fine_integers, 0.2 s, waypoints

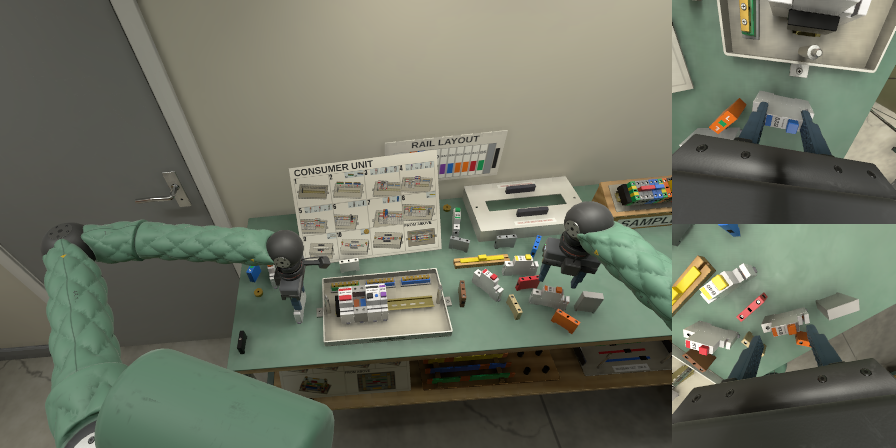R 664 -535 110, 0 0 -100, -17 -98 0, 61. L 565 113 61, -1 0 -100, -99 -10 0, 44. Camera 9 -181 992, 65 19 -73, 18 -98 -10
66356,-53531,11048,31293,-2742,28,6101,56544,11329,6067,23313,-21056,-106,4417

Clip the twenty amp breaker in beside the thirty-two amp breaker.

66376,-53532,11029,31290,-2743,22,6102,56510,11313,6153,23285,-21023,8,3417
